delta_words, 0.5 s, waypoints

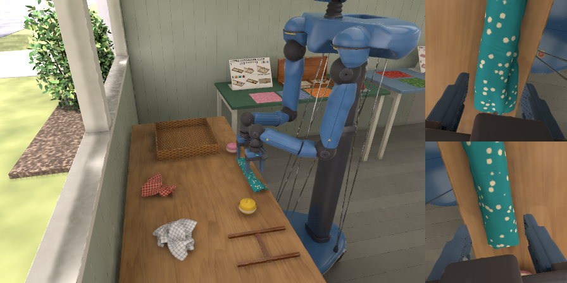R 168 851 1403, -1 100 0, -98 -1 -21, 66. L 201 851 1252, 0 100 1, 98 0 21, 66. Base. Camera 929, -1 48 88, 100 2 0

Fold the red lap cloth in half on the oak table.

R left 1 down 1 tipaway 0 L left 1 down 1 tipaway 0 B560500499
